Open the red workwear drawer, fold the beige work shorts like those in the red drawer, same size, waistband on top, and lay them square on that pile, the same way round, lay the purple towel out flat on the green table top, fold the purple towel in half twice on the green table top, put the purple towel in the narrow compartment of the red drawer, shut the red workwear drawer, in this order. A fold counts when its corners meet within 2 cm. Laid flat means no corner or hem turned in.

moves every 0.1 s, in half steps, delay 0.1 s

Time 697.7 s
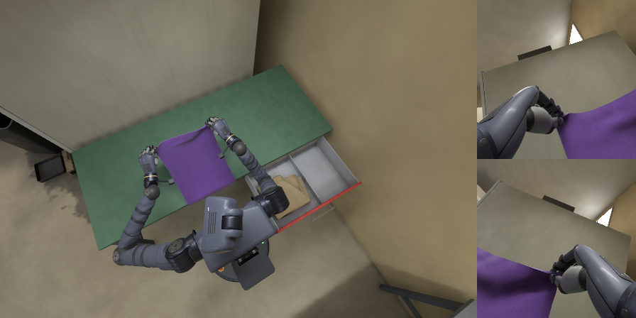C568 R461752404432548555474414544000t516543623i521555625m504553624r487549622l473551609e543813342 L396752367498546589525586456000t513461625i521447626m505447627r488453622l472451609e370777244

hold
hold
hold
hold
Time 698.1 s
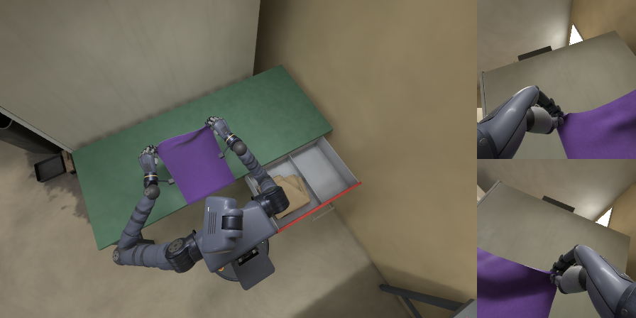C568 R461751403432548555475414543000t516543623i521555625m504553624r487549622l473551609e543813342 L397751366498546589525586456000t513461625i521447626m505447627r488453622l472451609e370777244

hold
hold
hold
hold
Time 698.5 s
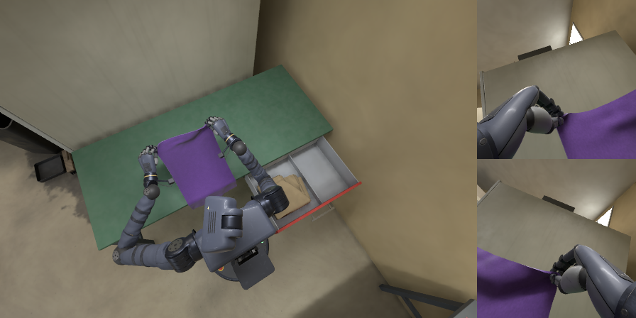C568 R461752403432548555475414544000t516543623i521555625m504553624r487549622l473551609e543813342 L397752366498546589525586456000t513461625i521447627m505447627r488453622l472451609e370777244

hold
hold
hold
hold
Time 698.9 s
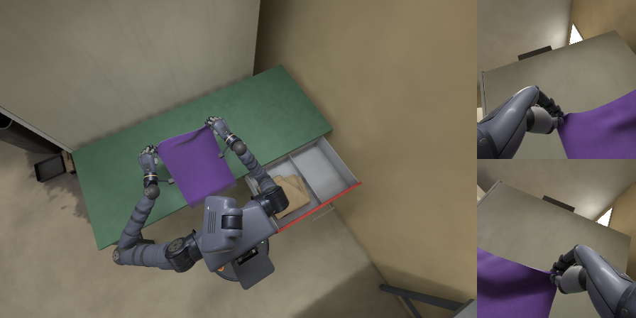C568 R461752403432548555475414544000t516543623i521555625m504553624r487549622l473551609e543813342 L397752366498546589525586456000t513461625i521447626m505447627r488453622l472451609e370777244

hold
hold
hold
hold
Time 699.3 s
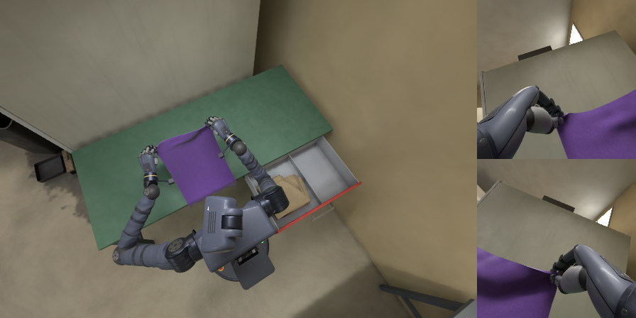C568 R461752403432548555475414544000t516543623i521555625m504553624r487549622l473551609e543813342 L397752366498546589525586456000t513461625i521447626m505447627r488453622l472451609e370777244

hold
hold
hold
hold
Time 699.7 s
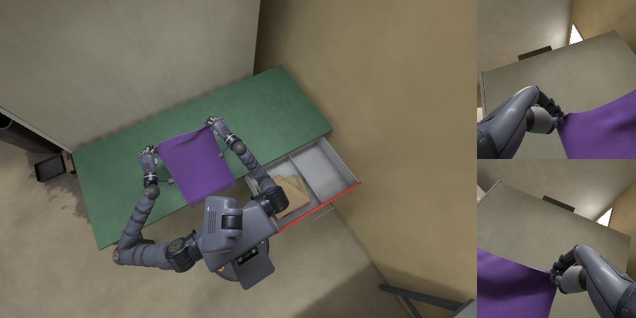C568 R461752403432548555475414544000t516543623i521555625m504553624r487549622l473551609e543813342 L397752366498546589525586456000t513461625i521447627m505447627r488453622l472451609e370777244

hold
hold
hold
hold
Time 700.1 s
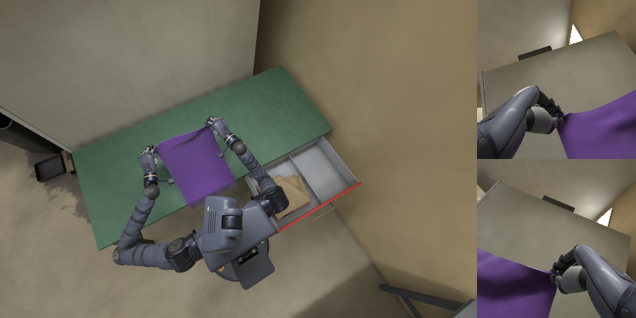C568 R461752403432548555475414544000t516543623i521555625m504553624r487549622l473551609e543813342 L397752366498546589525586456000t513461625i521447626m505447627r488453622l472451609e370777244

hold
hold
hold
hold
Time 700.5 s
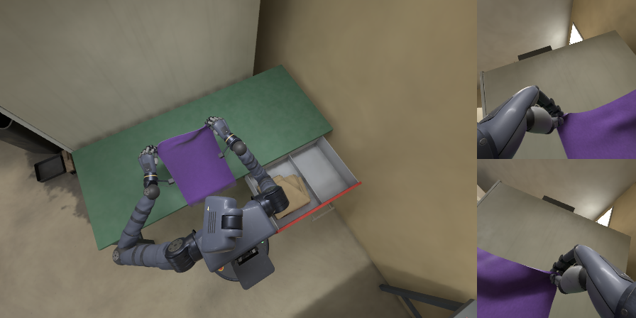C568 R461752403432548555475414544000t516543623i521555625m504553624r487549622l473551609e543813342 L397752366498546589525586456000t513461625i521447627m505447627r488453622l472451609e370777244

hold
hold
hold
hold
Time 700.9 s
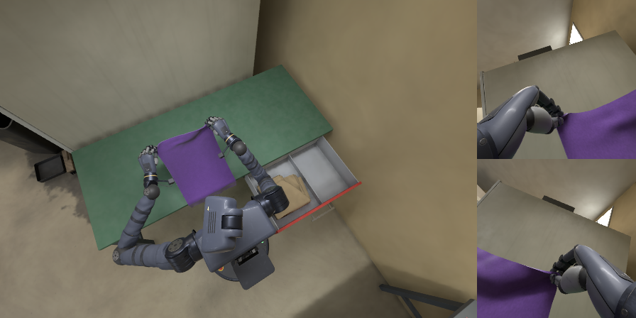C568 R461752403432548555475414544000t516543623i521555625m504553624r487549622l473551609e543813342 L397752366498546589525586456000t513461625i521447627m505447627r488453622l472451609e370777244

hold
hold
hold
hold
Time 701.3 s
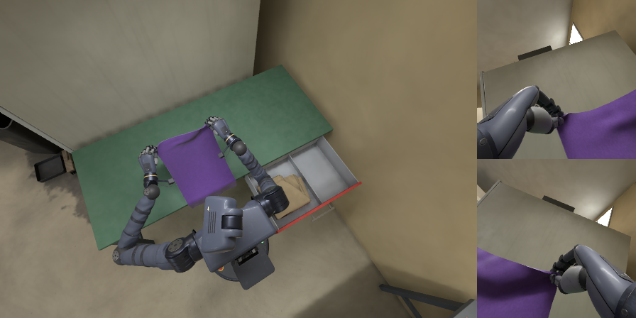C568 R461752403432548555475414544000t516543623i521555625m504553624r487549622l473551609e543813342 L397752366498546589525586456000t513461625i521447627m505447627r488453622l472451609e370777244

hold
hold
hold
hold
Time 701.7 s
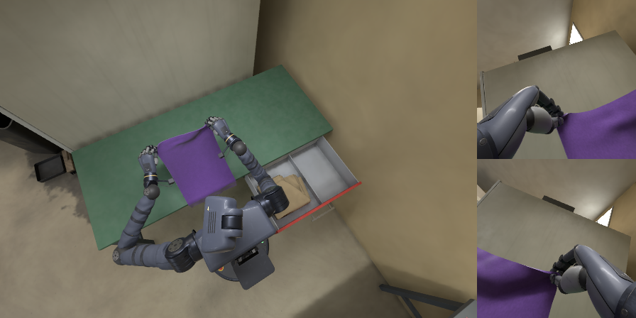C568 R461752403432548555475414544000t516543623i521555625m504553624r487549622l473551609e543813342 L397752366498546589525586456000t513461625i521447626m505447627r488453622l472451609e370777244

hold
hold
R499500502 L499500502
R497500505 L497500505
